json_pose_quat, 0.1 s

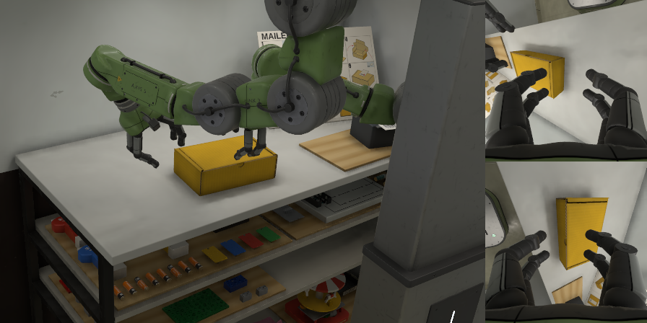R 455 62 159, 44 0 -90, 90 1 44, 59, tips 19 -38 147, 18 38 146, -18 38 146, -18 -37 146. L 504 231 151, 0 -54 -84, -1 84 -54, 59, tips 19 38 146, 18 -38 146, -18 -38 146, -18 38 146. Base. Camera -714 860 826, 73 -51 -45, -54 -84 8
{"right": {"position": [0.455, 0.062, 0.159], "rotation": [0.161, 0.685, 0.693, 0.160], "gripper": 0.059, "thumb": [0.019, -0.038, 0.147], "index": [0.018, 0.038, 0.146], "middle": [-0.018, 0.038, 0.146], "ring": [-0.018, -0.037, 0.146]}, "left": {"position": [0.504, 0.231, 0.151], "rotation": [0.001, 0.004, -0.960, 0.279], "gripper": 0.059, "thumb": [0.019, 0.038, 0.146], "index": [0.018, -0.038, 0.146], "middle": [-0.018, -0.038, 0.146], "ring": [-0.018, 0.038, 0.146]}, "base": [0.000, 0.000, 0.000]}

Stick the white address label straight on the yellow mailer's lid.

{"right": {"position": [0.470, 0.037, 0.157], "rotation": [0.140, 0.691, 0.695, 0.144], "gripper": 0.060, "ring": [-0.018, -0.038, 0.146]}, "left": {"gripper": 0.060, "index": [0.018, -0.037, 0.146]}}
